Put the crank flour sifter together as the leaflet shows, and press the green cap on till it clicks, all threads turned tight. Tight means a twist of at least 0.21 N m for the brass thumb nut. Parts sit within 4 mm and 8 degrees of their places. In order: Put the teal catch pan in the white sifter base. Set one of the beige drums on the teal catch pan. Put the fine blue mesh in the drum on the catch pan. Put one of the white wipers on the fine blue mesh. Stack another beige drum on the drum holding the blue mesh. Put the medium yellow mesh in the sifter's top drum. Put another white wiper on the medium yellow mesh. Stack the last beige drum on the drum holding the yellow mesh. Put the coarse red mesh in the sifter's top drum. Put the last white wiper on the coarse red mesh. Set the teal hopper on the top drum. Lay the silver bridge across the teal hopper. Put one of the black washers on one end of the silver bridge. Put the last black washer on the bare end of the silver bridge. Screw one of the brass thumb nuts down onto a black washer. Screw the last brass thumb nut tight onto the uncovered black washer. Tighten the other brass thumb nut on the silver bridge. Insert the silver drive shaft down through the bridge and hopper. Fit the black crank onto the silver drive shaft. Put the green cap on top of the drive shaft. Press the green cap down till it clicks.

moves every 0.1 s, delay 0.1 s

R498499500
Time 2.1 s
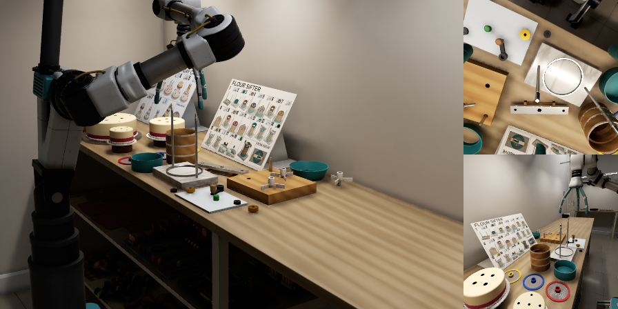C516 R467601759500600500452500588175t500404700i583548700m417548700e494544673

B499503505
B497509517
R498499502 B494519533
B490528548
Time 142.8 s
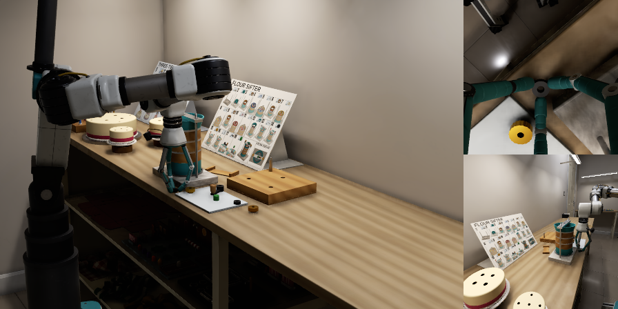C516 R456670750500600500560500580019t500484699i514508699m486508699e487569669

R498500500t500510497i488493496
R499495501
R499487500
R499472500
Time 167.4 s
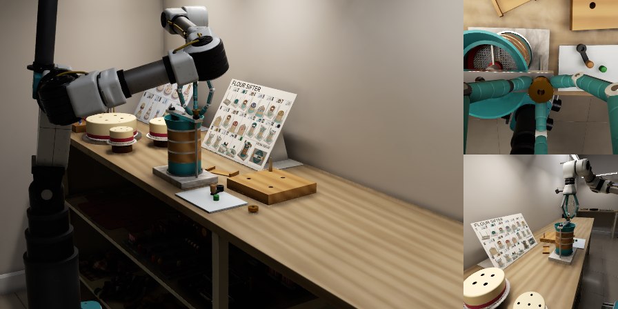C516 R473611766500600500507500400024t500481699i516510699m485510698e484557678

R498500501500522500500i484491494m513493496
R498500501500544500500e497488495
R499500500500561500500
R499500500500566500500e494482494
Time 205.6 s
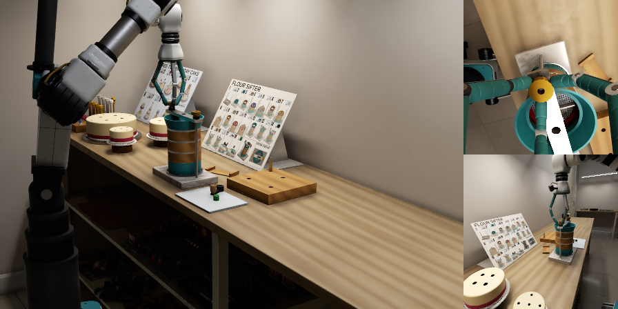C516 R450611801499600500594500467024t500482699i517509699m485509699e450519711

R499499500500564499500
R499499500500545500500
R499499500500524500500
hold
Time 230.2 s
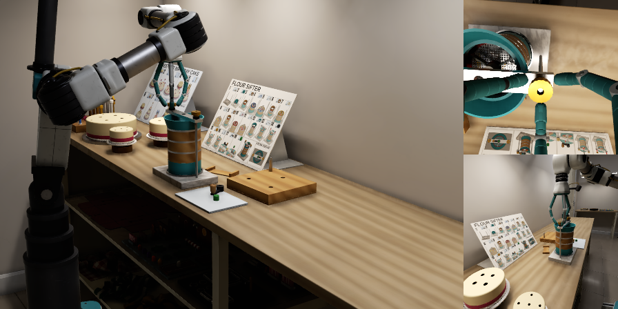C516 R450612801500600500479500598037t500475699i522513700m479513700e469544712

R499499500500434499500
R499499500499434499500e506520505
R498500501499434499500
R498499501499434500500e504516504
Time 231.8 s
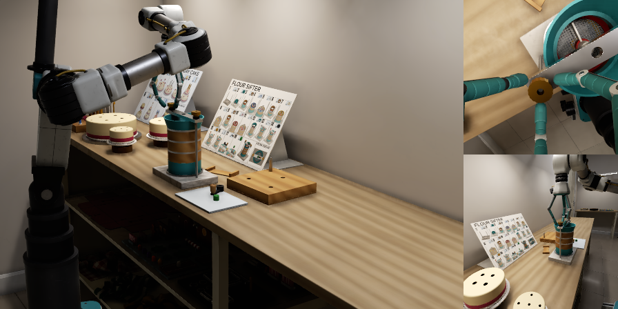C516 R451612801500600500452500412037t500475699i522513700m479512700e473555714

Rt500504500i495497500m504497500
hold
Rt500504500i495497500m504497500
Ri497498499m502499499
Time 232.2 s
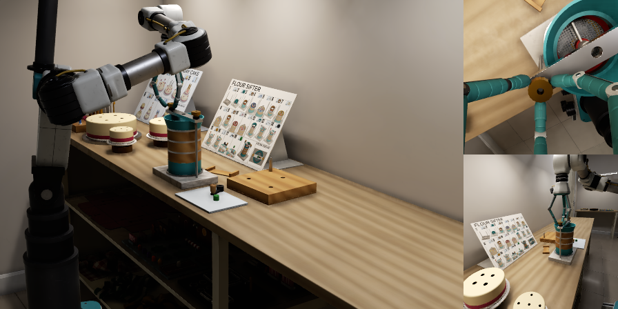C516 R451612801500600500452500412028t500479699i517510700m482510700e473555714

Rt500508497i489494496m511494496
Rt500515495i480489492m520489493
Rt500519494i476486490m524487491
hold
R498499501500509500500t500511497i485490494m516492494
R498499501500525500500
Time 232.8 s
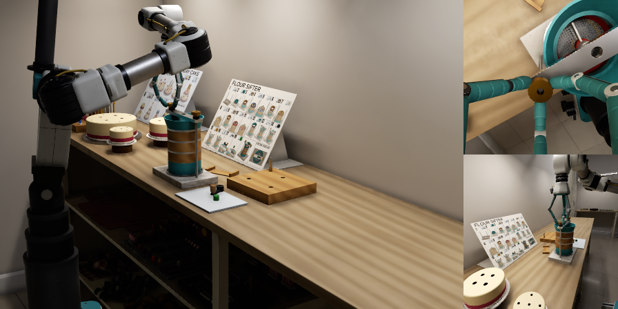C516 R451612801500600500452500412024t500481698i515510699m484509699e473555714

R498499501500536500500
R499499500500538500500i483492494m514490495e497489497
R499499500500534500500
R499499500500531500500t500512496i481492493m514489494
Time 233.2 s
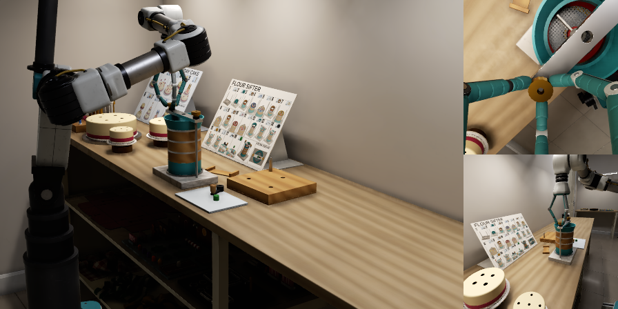C516 R450612801500600500426500433024t500481699i517508699m485510699e472553713

R499499500500530500500
R499499500500530500500i481492493m515488494
R499499500500529499500
R499499500500529499500
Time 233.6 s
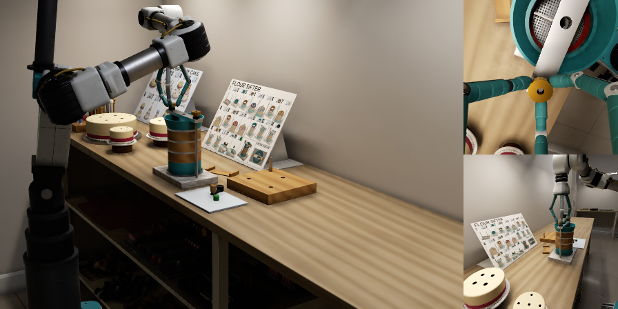C516 R451612801500600500407500463024t500481698i516509699m485509699e471550713

R499499500500529499500e496490499
R499499500501530500500t500511497i483493494m514490495
R499499500501530500500
R499499500500530500500
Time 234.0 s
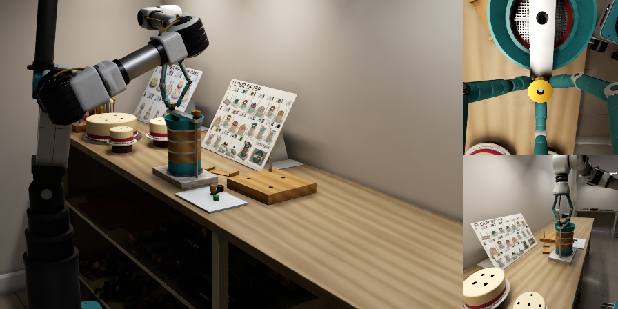C516 R451612801501600500400501497024t500481698i516509699m484509699e470546712

R499499500500530500500e496491499
R499499500500530500500
R499499500500529500500
R499499500500529500500
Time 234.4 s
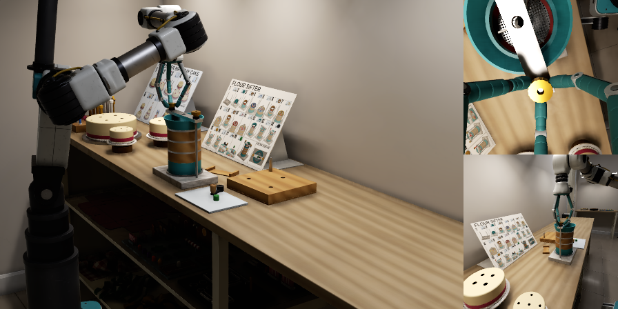C516 R451612801500600500405500532024t500481698i516509699m484510699e469543711

R499499500500529500500m514488494e495490498
R499499500500530500500
R499499500500530500500
R499499500500530500500t500512496i481492493m516488493
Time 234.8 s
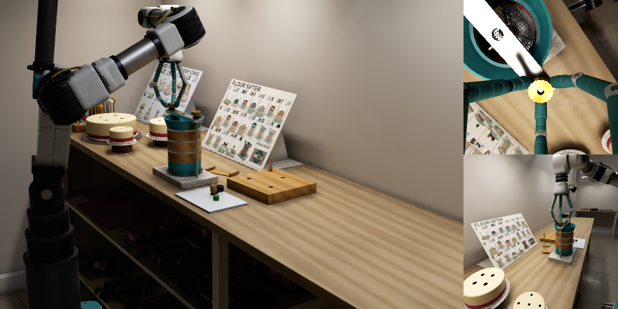C516 R451612801500600500422500562024t500481698i516509699m484509699e467540711

R499499500500530500500t500514496i479491492m518487492
R499499500500530499500t500516495i476490491m519485491e494490498
R499498500500530499500i474490490m520483491
R498498500500529499500
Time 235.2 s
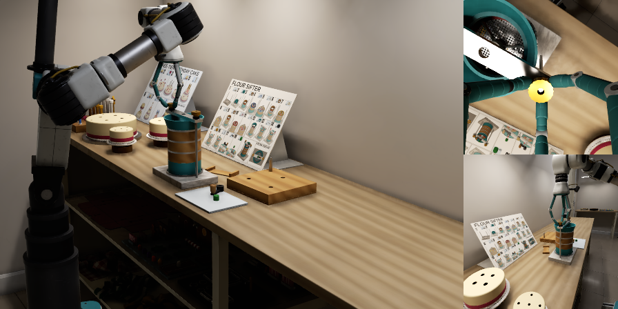C516 R451612801500600500448500585024t500482698i516508699m485510699e465537711

R499499500500529500500e493490499
R499499500501530500500
R499498500501527500500
R498498500500520500500i473492490m518481491
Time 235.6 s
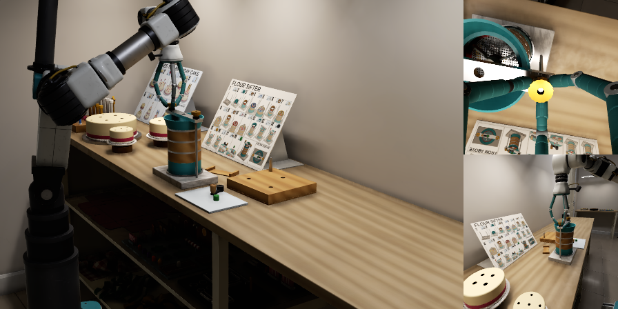C516 R451612801500600500480500598023t500482698i517508699m486510698e463533711

R499498500500514500500
R499499500500511500500i472494490m517480491
R499499500500511500500
R499498500500511500500i472495490m516479491
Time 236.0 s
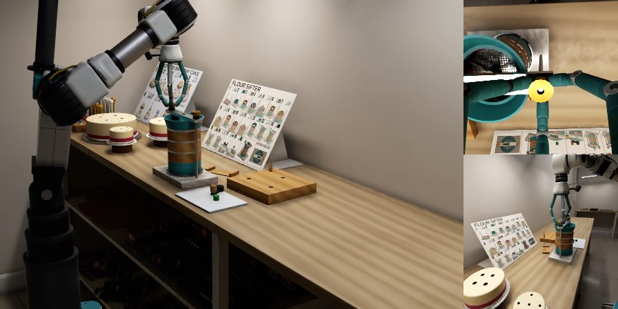C516 R451612801500600500500500600023t500482698i517507699m486511698e461531711

R499498500500510500500
R498498500500510499500i471496490m516478491e495494501
R498499500500510499500
R498499500500511499500
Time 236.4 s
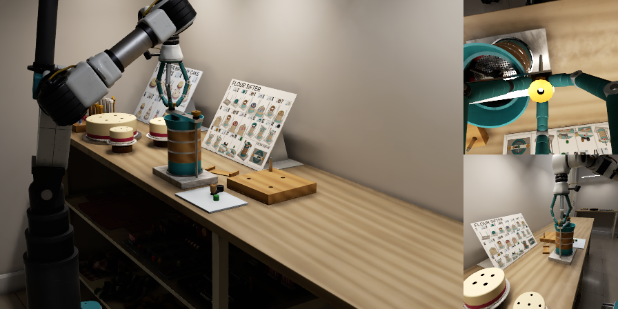C516 R451612801500600500512500599023t500482698i517507699m486511698e461530711

R499499500500511500500
R499498500500511500500
R499498500500510500500t501516495i471497490m516477491
R499498500500510500500
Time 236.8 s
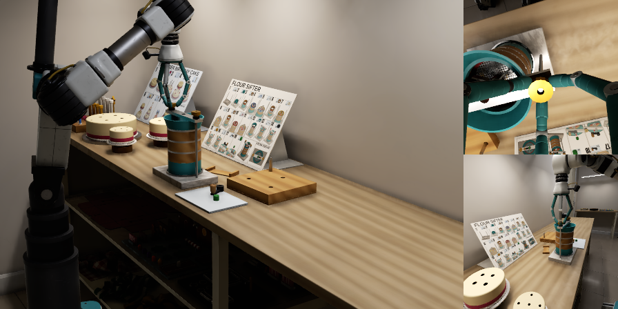C516 R451612801500600500523500597023t500482698i516508699m485510699e459529711

R499499500500511500500
R499499500500511500500
R499499500500497500500
hold
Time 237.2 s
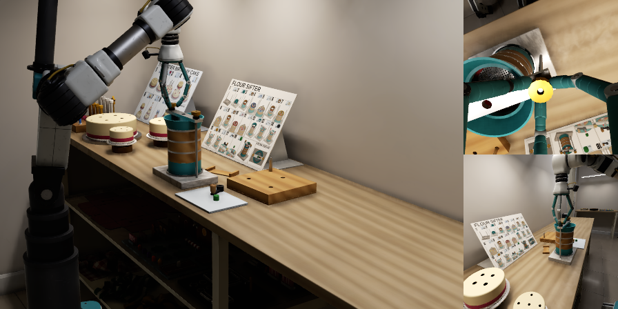C516 R451612801500600500534500594023t500482698i515509699m484509699e458528711

hold
Rt501516495i473494490m519480490
hold
Rt500509497i485496495m511489495
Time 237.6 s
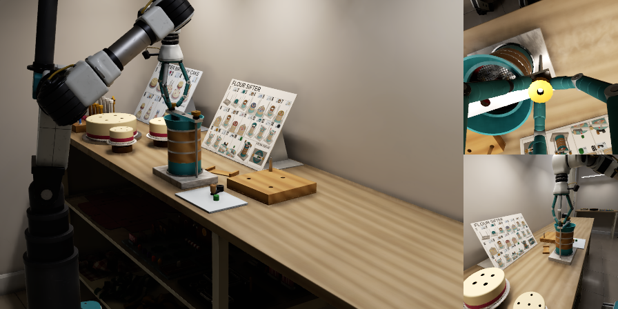C516 R450612801500600500528500596023t500482698i515510699m484508699e459529711

Rt500501500i499500500m501499500
Rt500499500i501501500m499500500
Rt500499500i501501500m498500500
Rt500498500i500501500m498500500
Rt500498500i501502500m498501500
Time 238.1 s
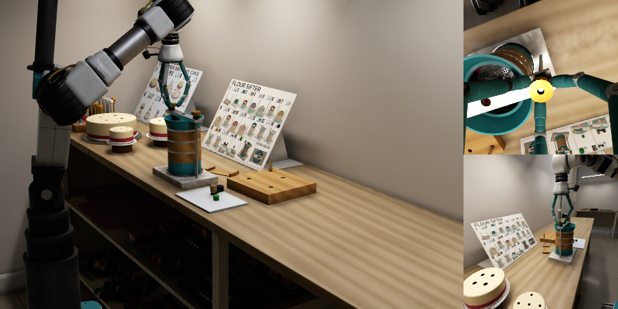C516 R451612801500600500529500596028t500480699i518511699m482509699e459529711

Rt500497500i502503500m497501500
Rt500499500i502502500
Rt500498500i503501500m498502500
Rt500498501i503500500
R498496500m499502500
R498490500
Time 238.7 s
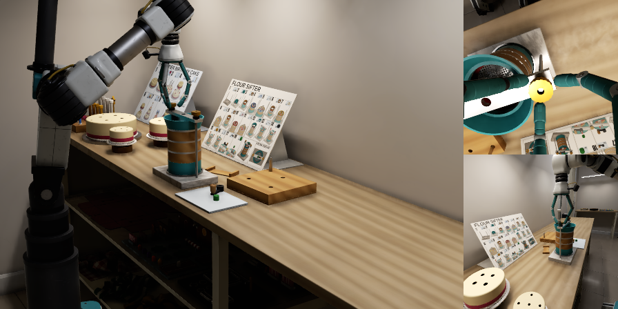C516 R451612801500600500529500596036t500476699i521513699m478511699e459529711

R500482498500494500500t500499500
R504475493500482500500e503497491
R508475486500467500500t500498500i501500500m499501500e510502485
R512481480500452500500t500499500e519510480
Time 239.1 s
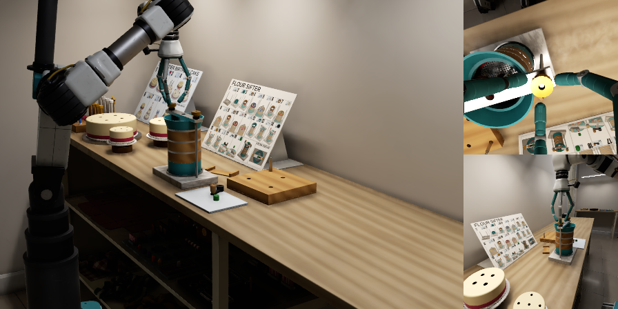C516 R451607800500600500522500598038t500474699i522513699m478512699e459528709

R514490475499442500500i501500500e526519477
R516495473499436500500e528523476
R516497473499435500500e527525475
R516497473499434500500e525526477
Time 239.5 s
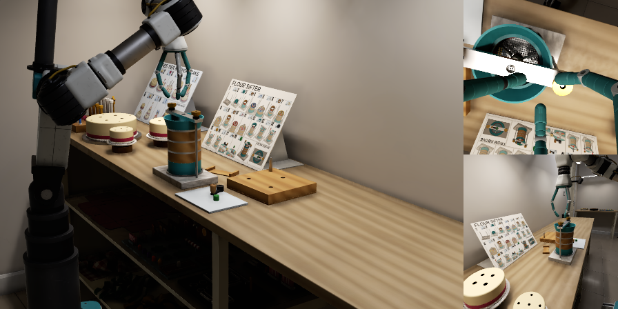C516 R456603793500600500461500592041t500473700i523513700m477513699e467532702

R516498473499434500500e523526477
R516498473499434500500e521525476
R515497473499434500500e519525477
R515497473500435500500e518525477
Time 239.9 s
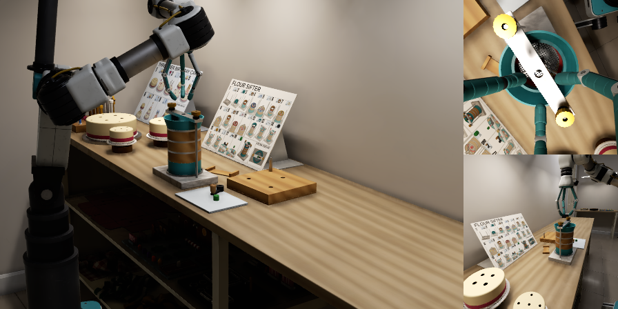C516 R462602783500600500408500539041t500473700i523513700m477513699e475540693

R515497474500435500500e515521477
R516497474500434499500e510511475
R515498475499436499500e507507476
R515502476499440499500e504501475
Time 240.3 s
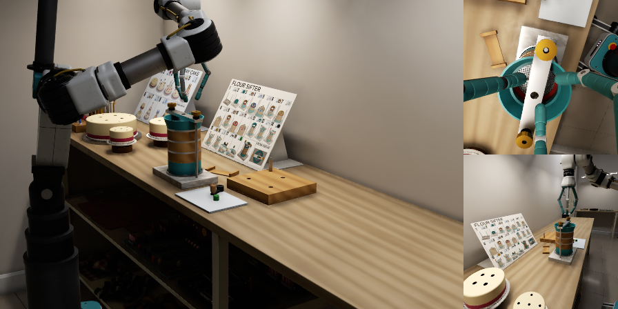C516 R467601774500600501407500464041t500473700i523513700m477513699e480547685

R512506480499450500500e505506478
R507510486499465500500e505509483
R503511493500480500500e505510492
R501508498
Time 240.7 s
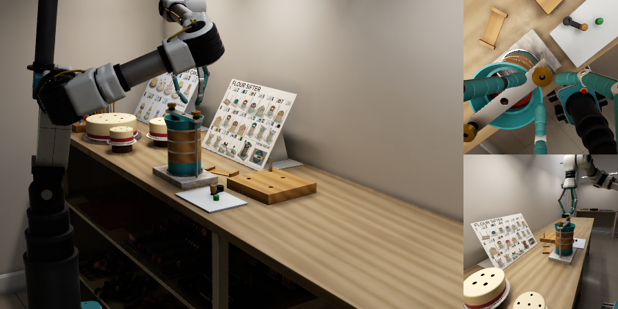C516 R472603766500600500445500417041t500473700i523513700m477513699e481549677

hold
hold
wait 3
R498500502
hold
